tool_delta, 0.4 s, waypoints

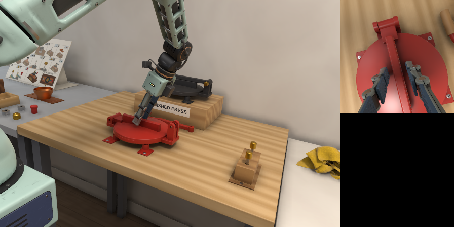R -73 329 840, -37 91 19, 45 -1 89, 37. Base. Camera 406, 3 34 94, 100 -9 0

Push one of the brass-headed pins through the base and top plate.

R470490427488475500500 B500500500
